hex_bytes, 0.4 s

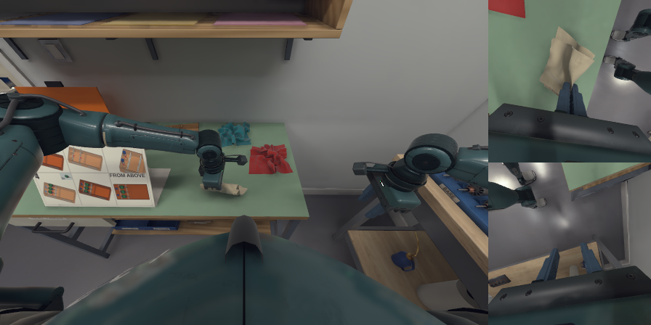R 350 426 218, -1 100 -1, 10 1 100, 41. L -90 481 324, -1 100 9, -9 9 -99, 3. Base. Head 0 48. Camera 578, 0 74 67, 100 0 0

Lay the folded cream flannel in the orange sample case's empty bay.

8008008008008008009FD7F868D6778907E077BFFF800800800800800
